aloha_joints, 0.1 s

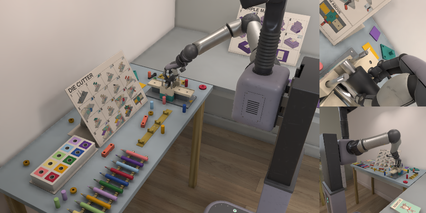R joints 127 60 34 111 -119 -39 63, 525 -241 102, 0 -2 -100, 100 1 0, 22, tips 14 21 104, 21 56 106, 5 56 105, -8 37 47. Torso joints 764. Base. Camera -120 1081 1007, 38 -71 -59, -88 -47 0
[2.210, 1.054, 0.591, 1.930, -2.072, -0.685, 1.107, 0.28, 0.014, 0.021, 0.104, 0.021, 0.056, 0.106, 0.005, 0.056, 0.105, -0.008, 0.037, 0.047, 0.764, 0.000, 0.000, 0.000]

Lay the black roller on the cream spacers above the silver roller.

[2.196, 1.054, 0.590, 1.928, -2.092, -0.678, 1.122, 0.09, 0.017, 0.051, 0.092, 0.018, 0.039, 0.100, 0.004, 0.043, 0.099, -0.008, 0.037, 0.047, 0.764, 0.000, 0.000, 0.000]
